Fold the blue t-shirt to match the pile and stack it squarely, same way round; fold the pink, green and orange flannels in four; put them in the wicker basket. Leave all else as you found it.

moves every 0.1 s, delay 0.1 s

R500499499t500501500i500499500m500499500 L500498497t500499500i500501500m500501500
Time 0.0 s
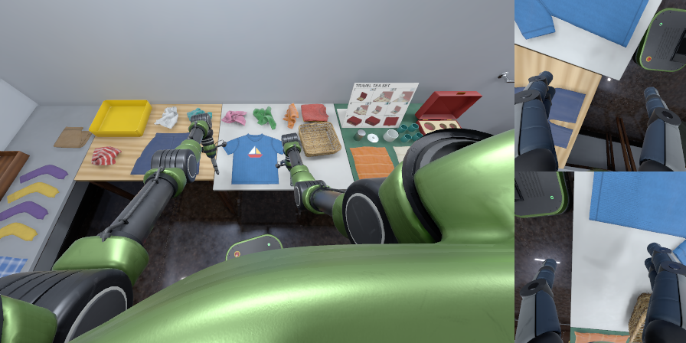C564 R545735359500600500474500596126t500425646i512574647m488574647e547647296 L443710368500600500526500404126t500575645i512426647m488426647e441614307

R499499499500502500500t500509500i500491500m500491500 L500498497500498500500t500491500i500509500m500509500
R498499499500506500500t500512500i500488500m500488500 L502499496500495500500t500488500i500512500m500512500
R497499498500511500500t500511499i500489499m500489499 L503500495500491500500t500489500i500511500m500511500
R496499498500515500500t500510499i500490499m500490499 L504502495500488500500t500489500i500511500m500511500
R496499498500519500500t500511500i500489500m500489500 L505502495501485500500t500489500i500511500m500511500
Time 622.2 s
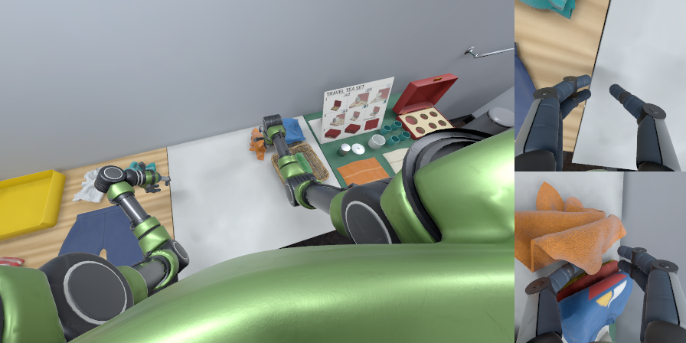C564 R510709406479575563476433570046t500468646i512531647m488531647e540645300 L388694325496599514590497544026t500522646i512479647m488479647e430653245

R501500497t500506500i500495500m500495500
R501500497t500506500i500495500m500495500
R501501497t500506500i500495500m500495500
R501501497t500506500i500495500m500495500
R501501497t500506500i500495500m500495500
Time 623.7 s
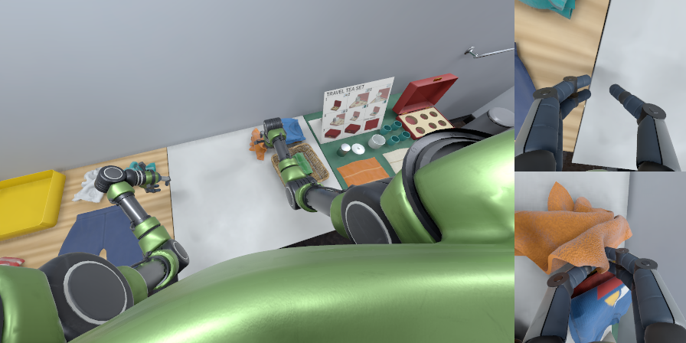C564 R511711404479575563476433571002t500492647i512511647m488511648e540646298 L388694325496599514590497544026t500522646i512479647m488479647e430653245

R501501497t500503498i500493499m500491498
Ri500492499m500496498
Rt500503498i500491498
R501499499t500509496i500493497m500492497
Rt500520490i500486492m500484493
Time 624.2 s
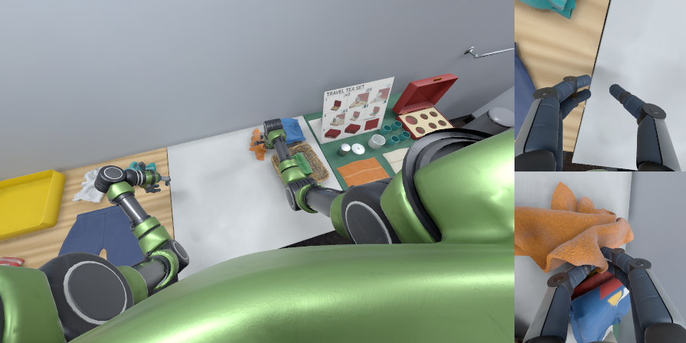C564 R511711403479575563476433570000t500493646i512507647m488508647e540647297 L388694325496599514590497544026t500522646i512479647m488479647e430653245

Rt500528483i500479488m500477489
Rt500531481i500476487m500475487
Rt500529481i500477487
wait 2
R499493499500501501500
R498485498499503501500
R496475496498505502500
R494469495497507503500
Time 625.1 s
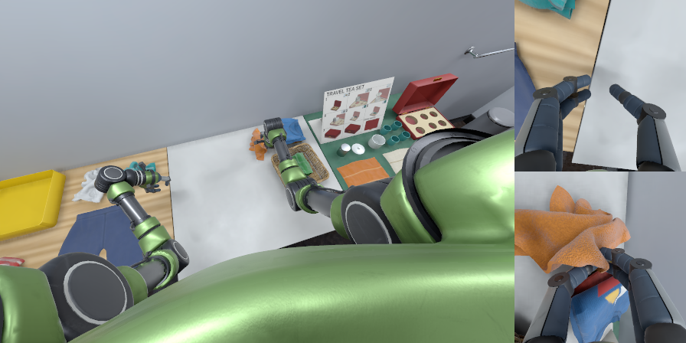C564 R511707403480575563478434572000t500494645i512506647m488508647e540647297 L388694325496599514590497544026t500522646i512479647m488479647e430653245

R492464493496509504500
R490463492496511505500
R488464490495513508500
R487466488495514510500t500528482
R486468486495516512500
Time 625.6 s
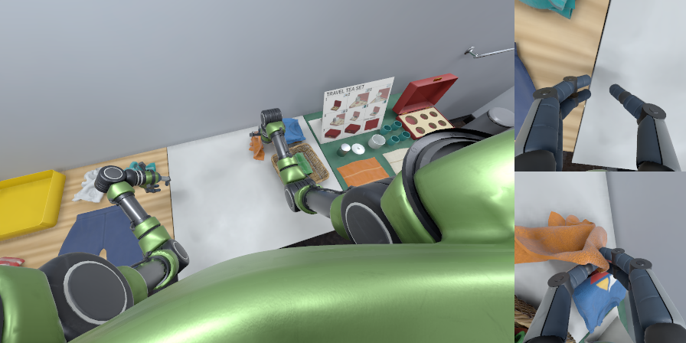C564 R506693399483577561497437578000t500494645i512506647m488508647e539647296 L388694325496599514590497544026t500522646i512479647m488479647e430653245

R486471486495515512500
R489480489497511509500
R494489494
hold
hold
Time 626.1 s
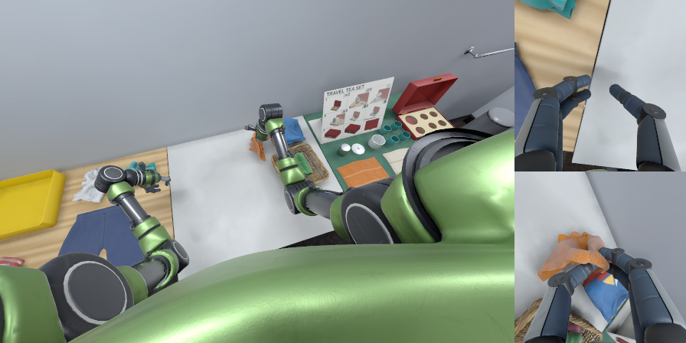C564 R502685396483578561515441580000t500494645i512506647m488508647e539647295 L388694325496599514590497544026t500522646i512479647m488479647e430653245

hold
R501499499
hold
hold
hold
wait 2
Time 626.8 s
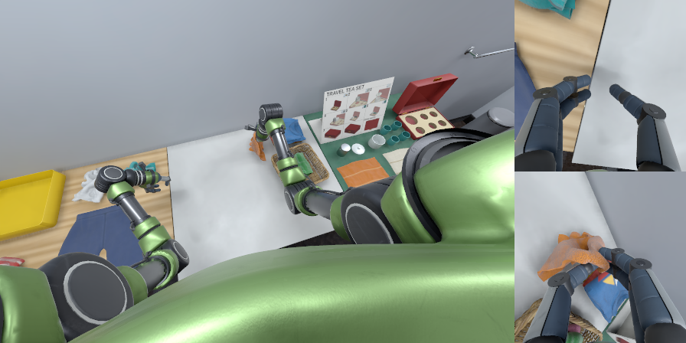C564 R502685396483578561514441579000t500494645i512506647m488508647e539647295 L388694325496599514590497544026t500522646i512479647m488479647e430653245

R495491494498506504500
R489482488496511509500
R483475483495515512500
R482474481495517513500
R481474481494517512500
R482474481494517511500
